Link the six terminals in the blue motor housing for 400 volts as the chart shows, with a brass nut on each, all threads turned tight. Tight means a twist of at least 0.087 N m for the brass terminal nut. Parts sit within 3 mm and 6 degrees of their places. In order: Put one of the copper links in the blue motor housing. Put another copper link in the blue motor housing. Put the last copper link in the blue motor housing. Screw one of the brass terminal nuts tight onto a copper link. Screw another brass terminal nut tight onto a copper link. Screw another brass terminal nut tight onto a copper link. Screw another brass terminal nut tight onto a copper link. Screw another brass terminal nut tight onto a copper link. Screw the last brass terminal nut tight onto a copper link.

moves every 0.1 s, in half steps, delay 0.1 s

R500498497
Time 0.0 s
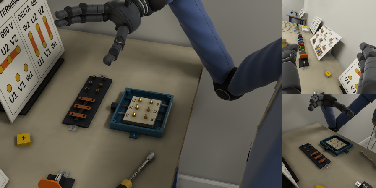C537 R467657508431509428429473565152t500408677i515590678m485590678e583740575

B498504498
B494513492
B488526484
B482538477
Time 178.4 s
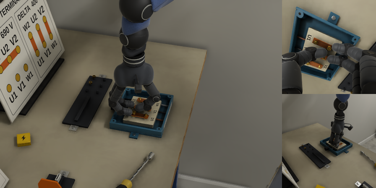C537 R498724517500600504402500482006t500484659i515516661m485509657e583593563

R494498495500402500500
R496496493500404500500m500502501e507486498
R497496492499402501500m500501501e507488498
R498498493499402501500e506488497
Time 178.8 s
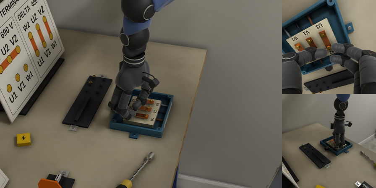C537 R497724517497600503438500422007t500484658i515514661m485513659e584590561

R498498493500402500500
R500496492500402500500
R500496492500402500500e500486494
R501498493500402500500
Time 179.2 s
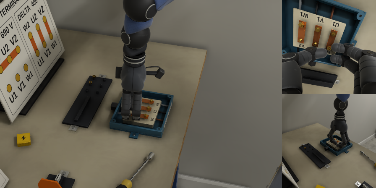C537 R496724515496600500504500400007t500484658i515514661m485514660e584586561

R503498491500402500500e497480492
R505498494499402499500e495480490
R504496493500400500500e495478490
R505498494500398500500e491482489
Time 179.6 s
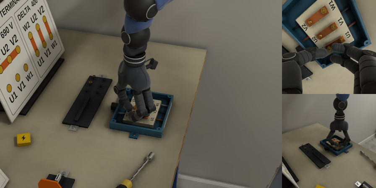C537 R497724514497600497568500427007t500484658i515514661m485514660e583582558

R505496494500398500500e490480488
R506496497499398499500e487478485
R507498496499398499500
R507498498500398500500e484478482
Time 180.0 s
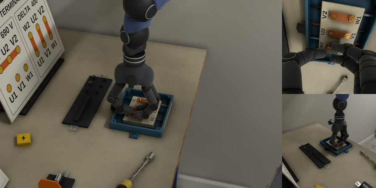C537 R498724514500600496600500492007t500484658i515514661m485514660e581577555

R507496501500398500500e484474479
R507496501500398500500
R504498501500398500500e481474477
R504500501497398500500
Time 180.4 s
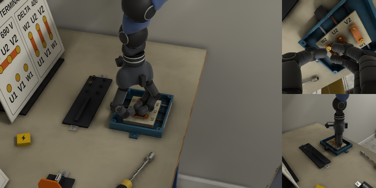C537 R500724514503600497579500561007t500484658i515514661m485514660e577571550

R503500503499402499500
R503500503500414500500e499514510
R501500501500434500500e514544532
R501500501500462500500
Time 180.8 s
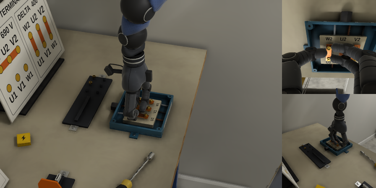C537 R500724515504600499522500598007t500484658i515514661m485514660e575568547

Re505520513
hold
hold
hold
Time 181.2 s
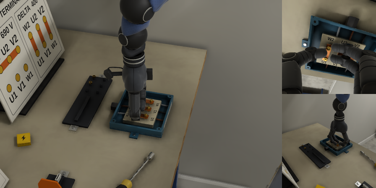C537 R500725516504600500505500600007t500484658i515514661m485514660e576573551

Rt500501500i500498499m500499500
R500498497500502500500t500505500i500494499m500495500e505514510
R501498496500504500500e508524515
R501498496500508500500t500504500i500495500m500495500e509528520
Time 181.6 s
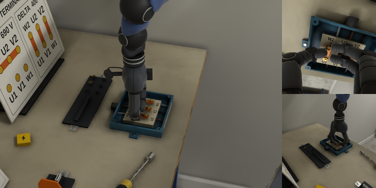C537 R500725516504600500506500600005t500486658i515513660m485513660e577573551

R500498497500514500500t500502498i500497498m500499499e509538522
R498500496500532500500t500507495i500493496m500495497e521558536
R498500493500556500500t500512491i500488492m500492494
R498498493500580500500t500514490i500486491m500491494
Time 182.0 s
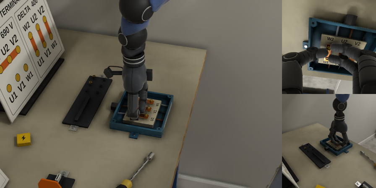C537 R500725515504600499518500598000t500487659i515512661m485508659e580581556

R497498492503596500500t500515490i500485491m500493496
R496498493503602500500
R496498493500604500500i500484491m500496499
R496498496500602500500i500483491e516532518
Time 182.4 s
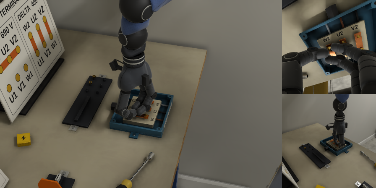C537 R499725514503600497573500568000t500488659i515513661m485502655e582588560

R496498496500600500500
R496498496501600501500e513526512
R496498499501600501500t500515490i500482490m500496498
R496498499500598500500
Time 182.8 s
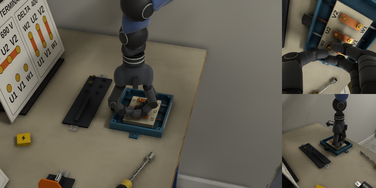C537 R498725514500600496600500501000t500488659i515513661m485501656e585594563

R496498499500598500500e507526510
R496500499500598500500
R497500500500596500500e503508503
R497500500500594500500e499502499
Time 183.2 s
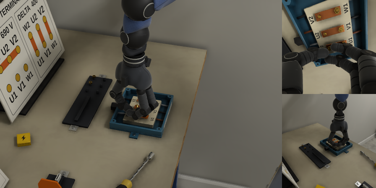C537 R497725514497600497577500436000t500488659i515513661m485501656e587598566

R499500501501594499500
R500500500501594501500e502516504
R500500500501594501500
R500500500500596500500
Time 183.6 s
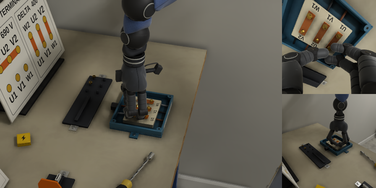C537 R496725516496600499519500402000t500488659i515513661m485501656e587599566

R501500501500598500500e497518503
R503500500501598499500
R503500500503598500500
R503498500501598501500e497518503
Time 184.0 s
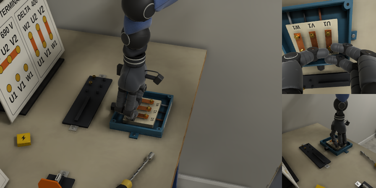C537 R497725517496600502451500413000t500488659i515513661m485501656e587602566

R504498498501598501500
R504500498500598500500e496514502
R503500497500598500500
R504498496500598500500
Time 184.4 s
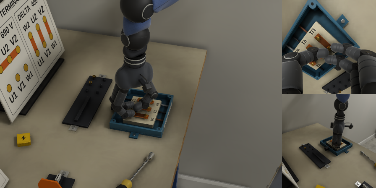C537 R498725518498600504406500466000t500488659i515513661m485501656e586605567

R504498496501598499500e493516502
R503500494501590499500e493486496
R503500494503576500500e490456488
R501500496501552501500
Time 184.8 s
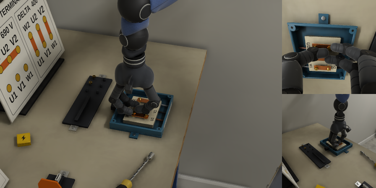C537 R499725517502600504406500534000t500488659i515513661m485500656e585606567

R498500496500524500500e496488496
hold
hold
R497498497t500515491
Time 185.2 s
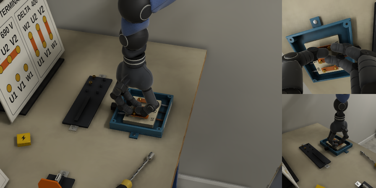C537 R500725517502600504417500555000t500488659i515513661m485500656e584601565

Rt500507496i500491496m500498499
R497496497500492500500t500499500i500499500m500501500
R496494499500462500500t500498500i500502500m500502500
R494494500500428500500t500497500i500504500m500503500
R496494499500406500500t500496500i500505500m500504500e501484496
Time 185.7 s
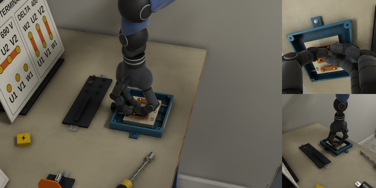C537 R499725517502600504411500546000t500487659i515512661m485501656e584601565

R494496497500400500500i500502499m500508501
R494496497500400500500t500499499i500499499m500509502e506482497
R496496496500402500500m500508503
R494496495500400500500m500505503e507484498
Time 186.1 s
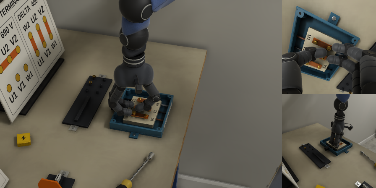C537 R498724517499600504402500479006t500483659i515516661m485509657e584597564

R496498493500400500500e504488498
R496496493500400500500e504490498
R498498493500400500500e504492498
R497498492500400500500
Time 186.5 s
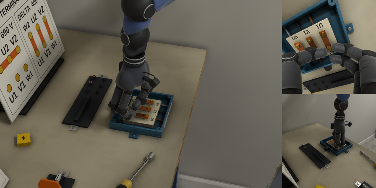C537 R497724517497600503440500420007t500484658i515515661m485513660e585593563

R500498492500400500500m500501500e503490497
R500498492499400499500e503486497
R501496493499402499500
R503496491499402501500e504484496
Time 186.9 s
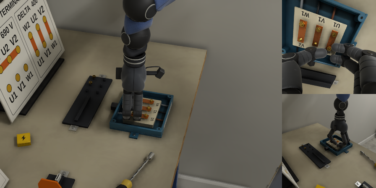C537 R497724516496600500508500400008t500484658i515515661m485514660e585590562

R504498493499400501500e497484492
R504496493500400500500e494484492
R504496493500400500500e493482490
R505498494500402500500e491482489
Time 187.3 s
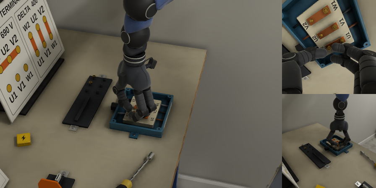C537 R497724514497600497572500431008t500484658i515515661m485514660e584586560

R507498496500402500500e491480489
R506496497500402500500e490480488
R506496497499402499500
R507498498499402499500e487478485
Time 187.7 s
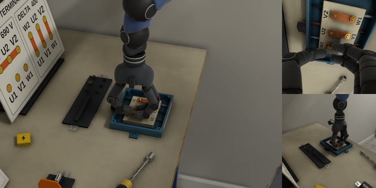C537 R498724514500600496600500495008t500484658i515515661m485514660e582581558

R506498500500398500500
R506496500500398500500e484472479
R506498503500398500500
R503498503499396501500e484474479
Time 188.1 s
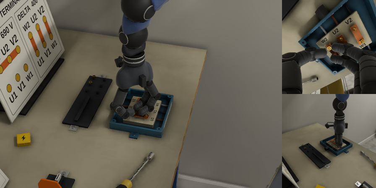C537 R500724514503600497578500562008t500484658i515515661m485514660e579575553

R504500504499398499500
R503500503500410500500e494504500
R500502500500424500500e511548529
R501502501500452500500e514552532
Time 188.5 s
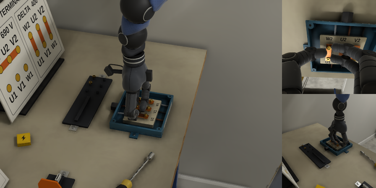C537 R500725515504600499519500598008t500484658i515515661m485514660e576571550

hold
hold
hold
hold
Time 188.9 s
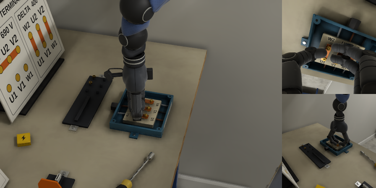C537 R500725516504600500497500600008t500484658i515515661m485514660e578577554

R500498497500502500500t500503500i500497499m500498500e505516510
R500498497500504500500t500505500i500494499m500495500e508526515
R500498497500506500500e508530518
R498498496500512500500t500504500i500498500m500495500e510528518
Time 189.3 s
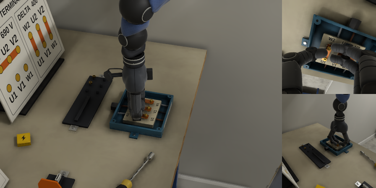C537 R500725516504600500499500600004t500486658i515512660m485512660e579579555

R500498494500534500500t500502498i500498498m500499499
R498498493500558500500t500507495i500493496m500496497
R498498493501580499500t500512491i500489493m500492494
R498496493503594500500t500514490i500487492m500491494
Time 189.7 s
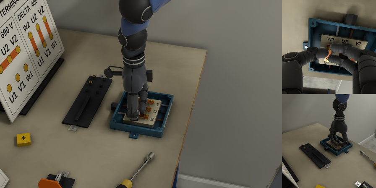C537 R500725515504600499522500598000t500488659i515512660m485508659e580584558

R497496494501600501500t500515490i500486492m500492496e513530515
R497496494500602500500i500485492
R497496494500600500500m500496499
R496498496501598501500t500515490m500496498e516528515
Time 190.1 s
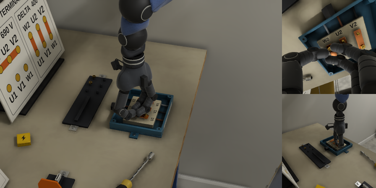C537 R499725514503600497580500560000t500489658i515512661m485502655e583590561

R496498496501600501500
R497498497500602500500
R497498497500600500500e513524512
R497498497501600499500
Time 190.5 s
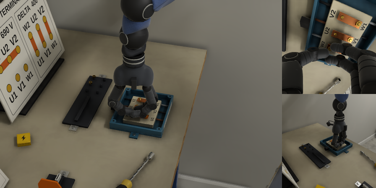C537 R498725514499600496600500493000t500489659i515512661m485501656e586595564

R499498499501600499500
R499498499500600500500e506516505
R499498499500596500500e500502500
R499498499500594500500
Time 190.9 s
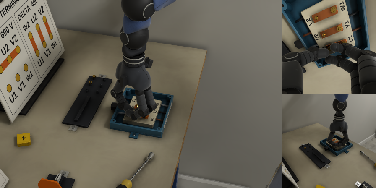C537 R497725515497600497570500429000t500489659i515512661m485501656e587599566

R499498499500596500500e502514504
R501498499500598500500
R501498499501598499500
R501498499501600499500e496518504
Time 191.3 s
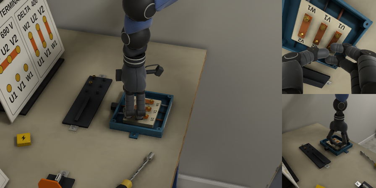C537 R496725516495600500508500400000t500489659i515512661m485501656e588600566

R501498499500600500500
R503498497501600501500e497516503
R503498497500602500500
R503498497500602500500e496514502
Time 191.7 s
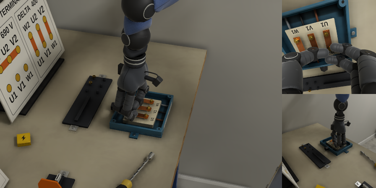C537 R497725517496600503441500420000t500489659i515512661m485501656e587603567

R503498497500600500500
R501498496500598500500
R503498494500600500500e497516503
R503498494501600501500
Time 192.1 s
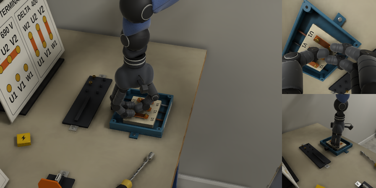C537 R498725518499600504402500479000t500489659i515512661m485501656e586606567

R503498494501594501500e493496496
R500498494500582500500e487466488
R500498494500560500500e490462488
R498498496500530500500
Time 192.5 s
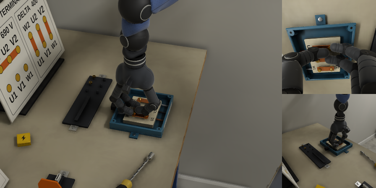C537 R500725517502600504410500544000t500489659i515512661m485501656e584604566

hold
hold
R497496497t500512492i500487493m500497498
R496494499501492501500t500505497i500495497m500499499
